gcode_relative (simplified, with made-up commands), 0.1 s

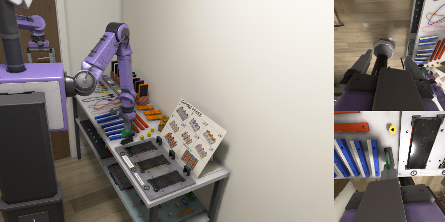R 222 -468 73, 0 0 -100, -93 -37 0, 4. L 515 -45 374, 0 0 -100, 0 -100 0, 94. Base. Camera -1060 -197 923, 82 -32 -48, -32 -94 9

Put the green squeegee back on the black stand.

T1 G91 G1 X-0.2 Y0.5 Z-5.1 A0.0 B0.0 C0.0 S0.0
